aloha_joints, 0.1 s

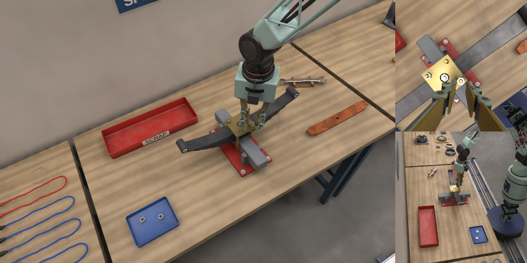R joints -11 31 113 0 35 57, 708 135 176, 1 0 -100, -71 -70 -1, 25. Torso joints 158. Base. Camera 224 538 960, 57 -23 -79, -48 -87 -9
[-0.197, 0.544, 1.968, -0.006, 0.620, 0.995, 0.14, 0.158, 0.000, 0.000, 0.000]

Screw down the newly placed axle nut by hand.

[-0.160, 0.563, 1.928, -0.001, 0.649, 0.955, 0.13, 0.158, 0.000, 0.000, 0.000]
